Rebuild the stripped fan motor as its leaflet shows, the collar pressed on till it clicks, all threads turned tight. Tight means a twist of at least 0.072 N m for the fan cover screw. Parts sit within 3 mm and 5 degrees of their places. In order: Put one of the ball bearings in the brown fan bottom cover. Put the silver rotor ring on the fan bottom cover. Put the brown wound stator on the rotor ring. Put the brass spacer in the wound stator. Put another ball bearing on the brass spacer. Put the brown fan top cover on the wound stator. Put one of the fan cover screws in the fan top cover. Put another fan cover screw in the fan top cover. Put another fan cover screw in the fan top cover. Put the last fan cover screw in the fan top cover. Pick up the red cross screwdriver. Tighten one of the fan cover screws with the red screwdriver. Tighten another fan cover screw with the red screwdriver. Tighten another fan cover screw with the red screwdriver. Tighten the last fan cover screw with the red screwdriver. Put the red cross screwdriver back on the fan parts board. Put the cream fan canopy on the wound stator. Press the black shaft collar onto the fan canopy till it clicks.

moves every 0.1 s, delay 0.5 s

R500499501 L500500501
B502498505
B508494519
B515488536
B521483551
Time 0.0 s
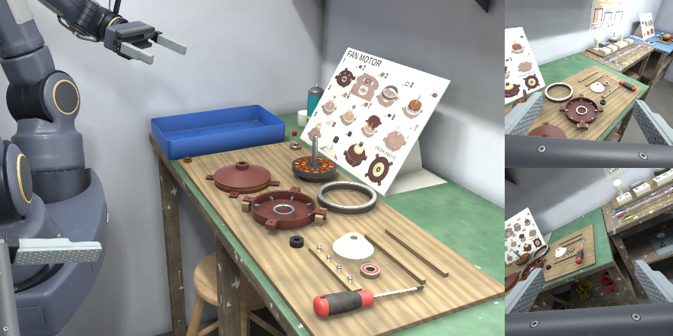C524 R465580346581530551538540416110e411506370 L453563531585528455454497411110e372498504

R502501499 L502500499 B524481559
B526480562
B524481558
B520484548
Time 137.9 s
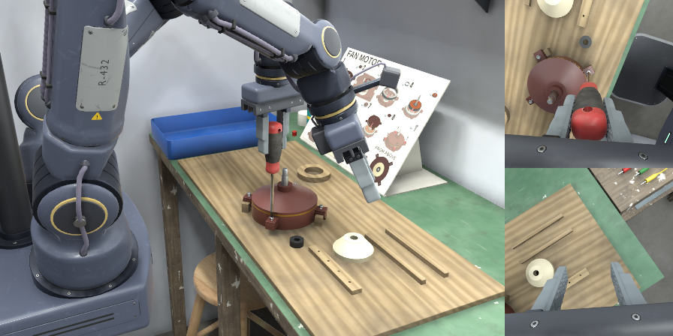C524 R541593428543590497491501400052e462503387 L506598481500600500413500451033e453531538

L499502500499561500500
L499502500499556500500
L499502500500536500500
L499502500500515500500
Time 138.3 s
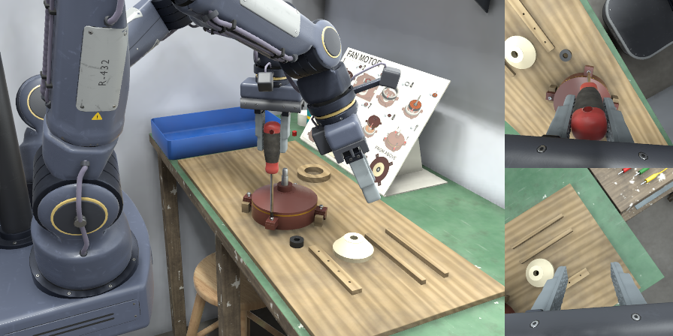C524 R541593428543590497491501400052e462503387 L506598481500600501407500537033e456536541

hold
hold
L499499500
L499495500499496500500
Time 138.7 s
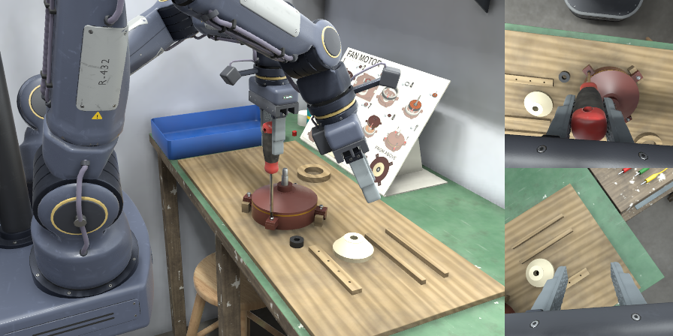C524 R541593428543590496491501400052e462503387 L506598481500600500464500593033e458543543

L499495500499475500500
L499497500500453500500
L499498500500444500500e495488496
L499498500500441499500
L499499501500440499500
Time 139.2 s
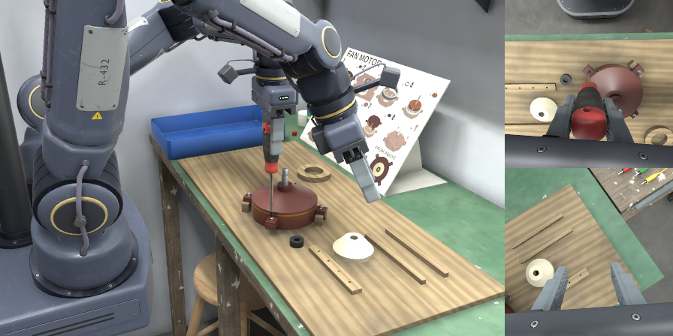C524 R541593428543590496491501400052e462503387 L506598481500600500470500595033e459544543

L499499500500440499500
L498499500499440500500
L498499500499440500500
L499499500500441500500
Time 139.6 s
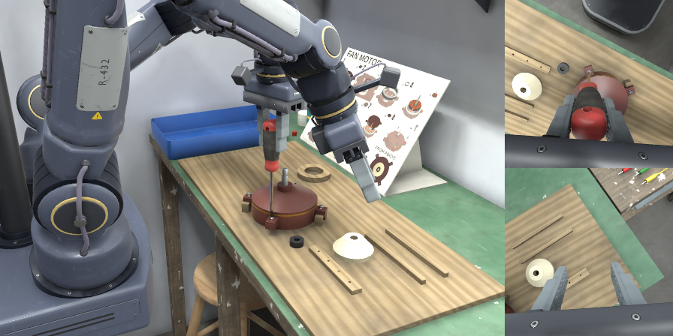C524 R541593428543590496491501400052e462503387 L506597481500600500423500563033e457539542

L499499501500441500500e495489493
L499499501500441499500
L499499501500440499500
L498499499500441500500
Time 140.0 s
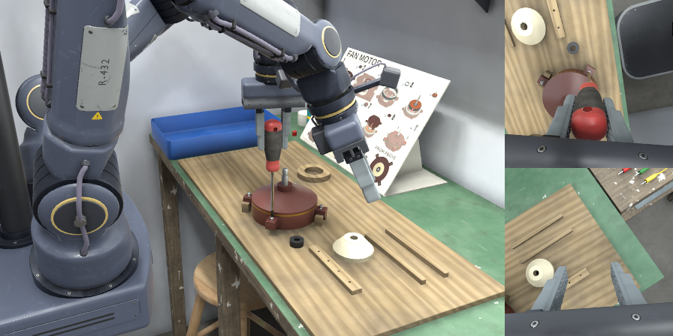C524 R541593428543590496491501400052e462503387 L506597481500600500402500479033e454532539

L499499500500440500500
L499499500500440500500
L499499500500440500500
L498499500500440500500
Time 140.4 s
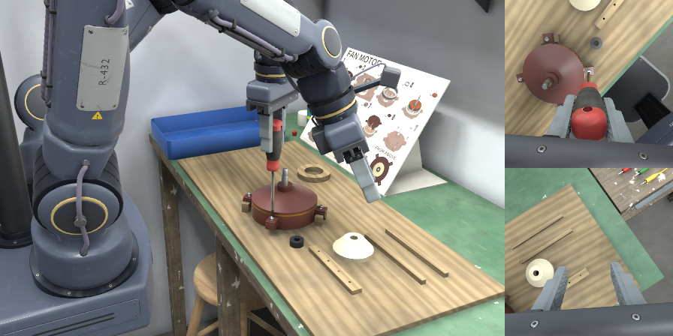C524 R541593428543590496491501400052e462502387 L506597481500600500456500410033e451527536

L499499500500441499500
L499499500500440500500
L499499501500440500500
L498499501500440500500
